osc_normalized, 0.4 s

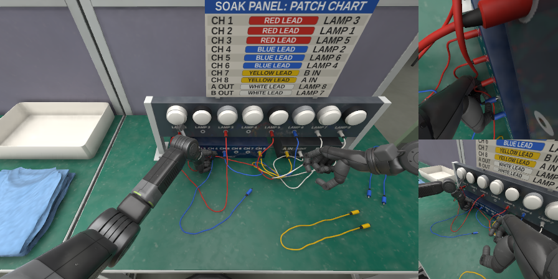R 350 -278 1028, -20 46 -86, 95 31 -6, 12, tips 17 28 107, 17 67 108, 6 43 74, -10 40 66, -22 39 60. L 568 -24 838, 41 -80 -44, 2 -47 88, 0, tips 16 -36 106, 19 -56 108, 7 -45 63, -10 -43 56, -22 -42 51. Base. Head 0 47. Camera 70 -3 1484, 68 0 -73, 0 -100 0

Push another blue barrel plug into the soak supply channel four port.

[-0.002, 0.000, 0.001, 0.000, 0.000, 0.000, 0.74, 0.000, 0.000, 0.000, 0.000, 0.000, 0.000, 0.000, 0.000, 0.000, 0.000, 0.000, 0.000, 0.000, 0.000, 0.000, 0.036, -0.005, 0.009, 0.002, 0.024, 0.015, 1.00, 0.000, 0.000, 0.000, 0.000, 0.000, 0.000, 0.000, 0.000, 0.000, 0.000, 0.000, 0.000, 0.000, 0.000, 0.000, 0.000, 0.000, 0.000, 0.000, 0.000]
